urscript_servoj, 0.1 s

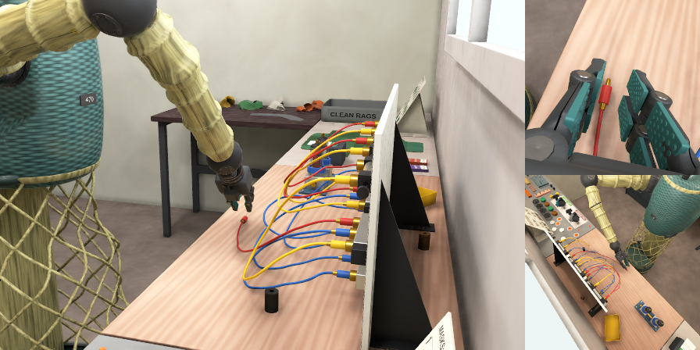R joints 105 18 44 115 -24 -4 -73, 557 154 70, -10 71 -70, 99 14 0, 26. Torso joints 711. Camera 1089 -1113 527, -34 90 -27, 94 35 0
servoj([1.8354, 0.3106, 0.7614, 2.0150, -0.4258, -0.0617, -1.2713])
rq_move(195)
set_torso([0.711])

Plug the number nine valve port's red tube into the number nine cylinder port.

servoj([1.7963, 0.2762, 0.7602, 1.9891, -0.4310, -0.0339, -1.2705])
